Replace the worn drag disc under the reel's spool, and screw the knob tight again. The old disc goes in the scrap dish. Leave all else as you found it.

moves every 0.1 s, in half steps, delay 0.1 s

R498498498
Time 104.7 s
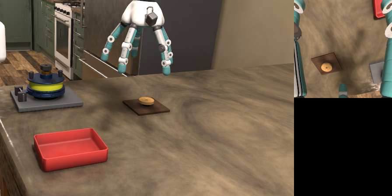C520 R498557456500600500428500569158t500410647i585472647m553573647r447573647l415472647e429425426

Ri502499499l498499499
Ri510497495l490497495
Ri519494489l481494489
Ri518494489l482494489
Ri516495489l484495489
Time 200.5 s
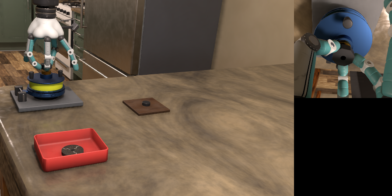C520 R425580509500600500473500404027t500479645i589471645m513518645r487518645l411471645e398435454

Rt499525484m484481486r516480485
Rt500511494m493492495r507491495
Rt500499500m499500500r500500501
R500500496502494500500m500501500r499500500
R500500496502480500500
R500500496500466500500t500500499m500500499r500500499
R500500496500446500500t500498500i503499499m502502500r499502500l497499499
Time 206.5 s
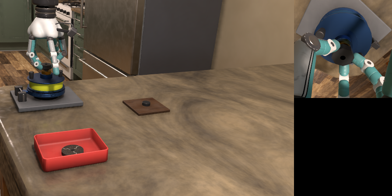C520 R425580508500600500401500489028t500479645i604466636m513517645r488520646l395466636e398435454

R500496498500600500500i494502504l504501503
R500496498500600500500i493502504r514474481
R500496498500600500500i493502504
R500496498500600500500
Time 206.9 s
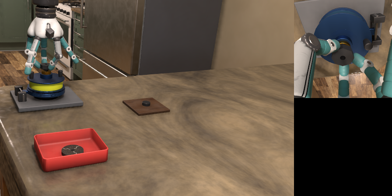C520 R425580508500600500427500568028t500479645i596469642m513517645r488519646l400467640e398435454

R500496498500600500500i495502503
R502496498500602500500
R502496498500602500500
R502496498500600500500
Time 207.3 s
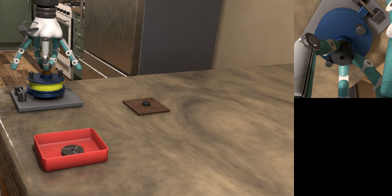C520 R425580509500600499496501600028t500478645i590471645m513517645r488519646l400467640e398435454

R502496498500600498500
R502496496500600498500
R500496496502600500500
R500496496502600500500r514473481
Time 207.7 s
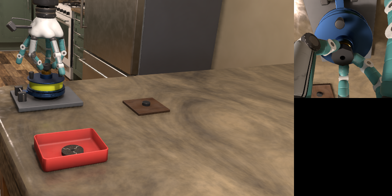C520 R425580509500600499559501581028t500478645i590471645m513517645r488519646l400467640e398435455

R502496496500600500500
R500496496500600500500
R500496496500602500500
R500496496500602500500
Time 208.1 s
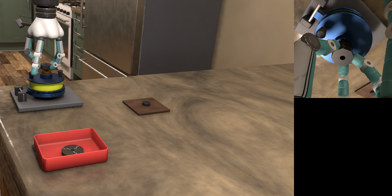C520 R425580509500600500599500517028t500479645i590471645m512517645r488519646l400467640e398435454

R500496496500600500500
R500496496500600500500
R500496496502600500500
R500496496502600500500
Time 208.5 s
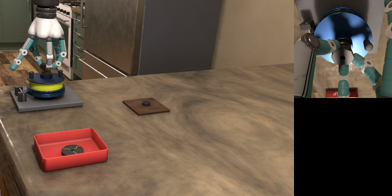C520 R425580509500600500582500443028t500478645i590471645m512517645r488519646l400467640e398435454

R500496496500600500500r513473480
R500496496500598500500
R498496496500588500500
R498496496500576500500
